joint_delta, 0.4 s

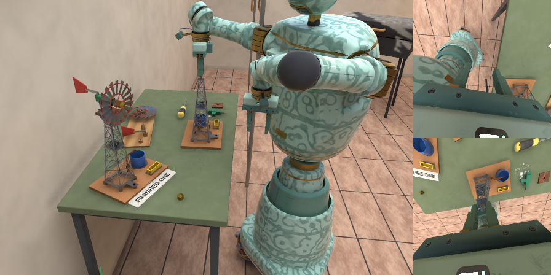R joints 105 73 -72 135 -121 133 49, 337 -295 313, 0 -1 -100, -56 -83 0, 18. L joints 114 9 -105 130 118 -85 9, 275 11 191, 1 1 -100, 71 -71 0, 50. Torso joints 299. Base. Camera 895 768 729, -42 -75 -51, -88 48 0

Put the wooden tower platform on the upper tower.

R518516490430494514410520 L500499500499500500500500 B500500500
